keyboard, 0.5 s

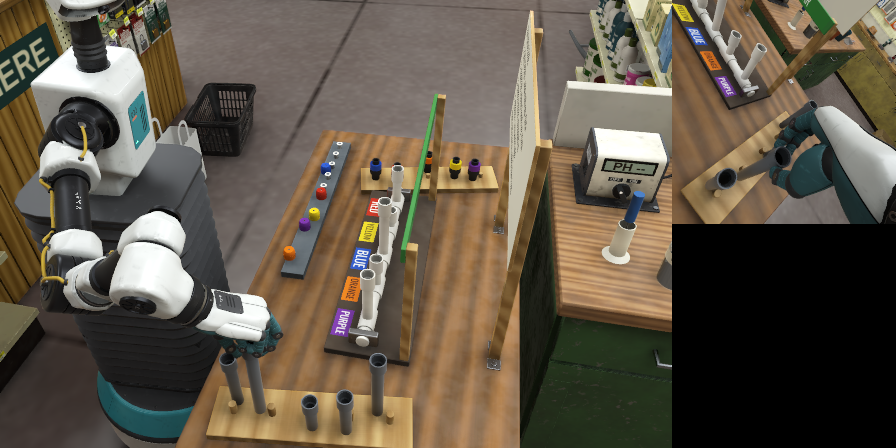R -156 705 537, 0 100 0, 96 0 28, 20, tips 15 30 124, 24 66 125, 6 64 125, -10 40 59, -21 39 54. Base. Camera 906, -2 65 76, 100 3 0

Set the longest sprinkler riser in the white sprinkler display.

> d67 r67 w26 i2 l7 x15 ring -1 2 -1 little 0 1 -1
